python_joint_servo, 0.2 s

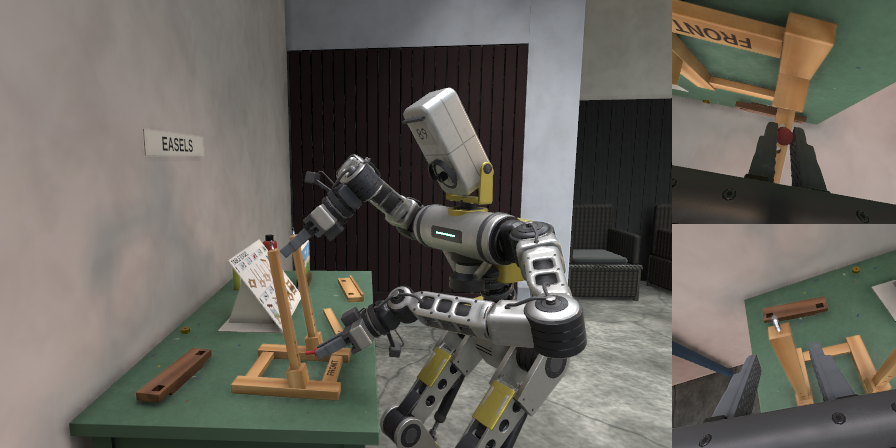R joints 124 -10 -108 65 83 -96 103, 548 19 1013, 62 -43 -66, -58 -81 -2, 50. L joints 69 48 -87 120 26 -43 57, 496 58 788, 67 -51 -53, 60 80 -1, 15. Torso joints 249. Base. Camera 875 893 1198, -44 -89 -14, -89 45 -1
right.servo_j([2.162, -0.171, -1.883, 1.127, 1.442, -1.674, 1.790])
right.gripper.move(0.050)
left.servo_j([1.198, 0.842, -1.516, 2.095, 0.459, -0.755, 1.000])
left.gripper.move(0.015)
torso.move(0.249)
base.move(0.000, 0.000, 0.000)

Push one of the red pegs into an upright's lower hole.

right.servo_j([2.161, -0.187, -1.894, 1.114, 1.431, -1.679, 1.771])
left.servo_j([1.175, 0.822, -1.509, 2.087, 0.415, -0.782, 1.026])
left.gripper.move(0.000)
